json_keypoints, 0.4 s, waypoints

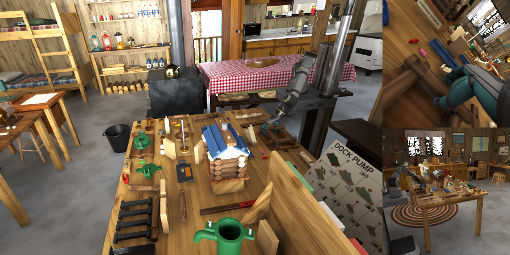R 452 408 863, 0 -2 -100, 100 3 0, 42, tips 13 12 105, 18 66 105, 3 67 105. Base. Camera 1013 1437 1545, -8 -87 -49, -99 12 -6
{"arm": {"points": [452.0, 409.5, 983.1, 421.1, 406.8, 863.1, 483.3, 408.4, 863.2], "thumb": [12.5, 11.7, 104.7], "index": [17.8, 66.3, 105.2], "middle": [3.4, 66.8, 105.5]}, "base": [0.0, 0.0, 0.000]}

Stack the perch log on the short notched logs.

{"arm": {"points": [410.7, 366.6, 1079.4, 379.5, 363.3, 959.4, 442.2, 365.1, 959.4], "thumb": [12.7, 11.4, 104.6], "index": [17.8, 66.5, 105.2], "middle": [3.5, 67.4, 105.2]}, "base": [-0.1, -0.1, 0.000]}
